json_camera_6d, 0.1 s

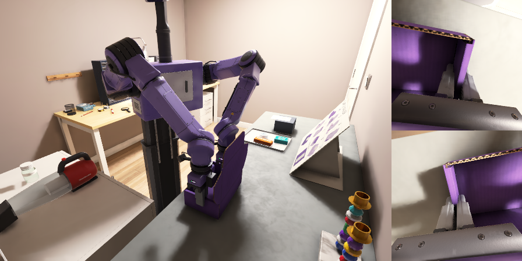R 20 235 662, 2 92 39, 52 -34 78, 9. L 130 182 837, 8 88 47, 52 -44 73, 15. Base. Camera 535, -2 -91 -41
{"right": {"position": [0.020, 0.235, 0.662], "rotation": [-0.852, -0.188, 0.488, 0.523, -0.344, 0.780], "gripper": 0.009}, "left": {"position": [0.130, 0.182, 0.837], "rotation": [-0.853, -0.190, 0.487, 0.517, -0.441, 0.734], "gripper": 0.015}, "base": [0.000, 0.000, 0.000]}

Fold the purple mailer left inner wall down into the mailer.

{"right": {"position": [0.021, 0.237, 0.662], "rotation": [-0.854, -0.188, 0.485, 0.519, -0.350, 0.780], "gripper": 0.006}, "left": {"position": [0.130, 0.192, 0.841], "rotation": [-0.857, -0.188, 0.480, 0.497, -0.548, 0.672], "gripper": 0.008}, "base": [0.000, 0.000, 0.000]}
